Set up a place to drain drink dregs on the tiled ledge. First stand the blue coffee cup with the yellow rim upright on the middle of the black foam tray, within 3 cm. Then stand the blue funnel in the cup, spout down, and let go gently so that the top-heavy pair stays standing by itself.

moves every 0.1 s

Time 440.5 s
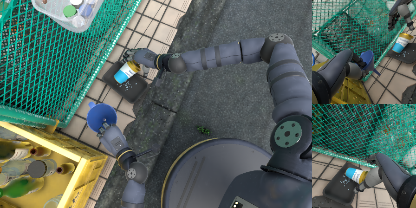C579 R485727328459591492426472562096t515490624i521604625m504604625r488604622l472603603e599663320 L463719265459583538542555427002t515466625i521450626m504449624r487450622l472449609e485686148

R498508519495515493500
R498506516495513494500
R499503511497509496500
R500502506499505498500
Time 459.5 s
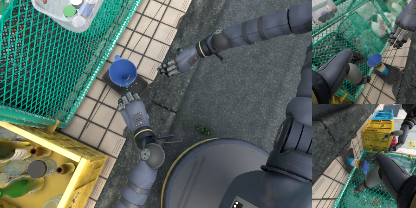C579 R521715331435565539451504413096t515489623i521604625m504605625r487605622l472603603e617624325 L488698284477587543529548417052t515487624i521420626m504420625r488420622l473417609e475670168

done
